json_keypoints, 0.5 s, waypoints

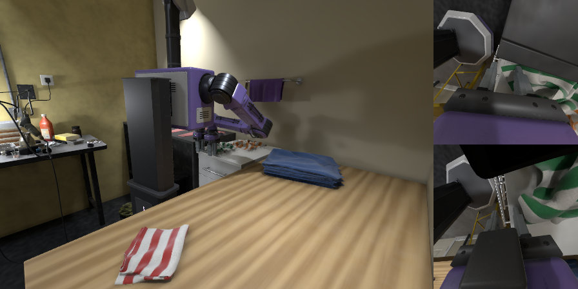R 345 -25 857, 0 0 -100, 98 -18 0, 32. L 387 101 854, 0 0 -100, 100 -8 0, 38. Base. Camera -637 -677 1230, 82 52 -26, 54 -84 1
{"right": {"points": [344.3, -24.6, 977.4, 319.0, -20.2, 857.3, 370.3, -29.4, 857.5]}, "left": {"points": [386.0, 100.4, 973.5, 415.4, 98.5, 853.6, 357.8, 103.1, 853.4]}, "base": [0.0, 0.0, 0.000]}

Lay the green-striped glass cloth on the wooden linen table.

{"right": {"points": [364.9, -28.2, 977.2, 344.9, -24.6, 856.0, 396.1, -33.8, 858.5]}, "left": {"points": [397.3, 99.9, 971.1, 432.1, 97.5, 852.7, 374.6, 102.1, 849.8]}}
